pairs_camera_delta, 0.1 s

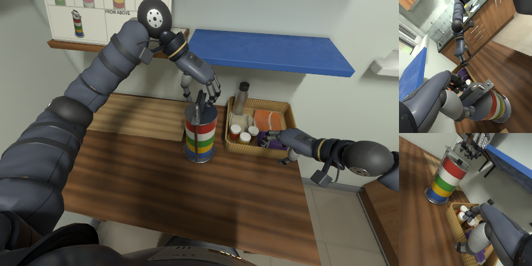R 247 63 520, -14 44 89, -54 -78 30, 59, tips 15 10 125, 24 84 126, 7 84 126, -10 40 66, -21 39 60. L -2 -100 475, 0 58 81, -96 -23 16, 48, tips 15 -16 125, 21 -79 125, 4 -78 126, -12 -79 122, -27 -80 109. Base. Head 8 52. Camera 597, 0 -62 -79

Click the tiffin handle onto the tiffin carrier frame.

R: position x=+0 y=+0 z=+0 thumb thumb_x=+0 thumb_y=+0 thumb_z=+0 index index_x=+0 index_y=+0 index_z=+0 middle middle_x=+0 middle_y=+0 middle_z=+0 ring ring_x=+0 ring_y=+0 ring_z=+0 little little_x=+0 little_y=+0 little_z=-1 | L: position x=+0 y=+0 z=+0 grip=+1 thumb thumb_x=+0 thumb_y=+1 thumb_z=+0 index index_x=+0 index_y=+0 index_z=+0 middle middle_x=+0 middle_y=-1 middle_z=+0 ring ring_x=+0 ring_y=-1 ring_z=+0 little little_x=+0 little_y=-2 little_z=-1 | head pan=+0.1 tilt=+0.0
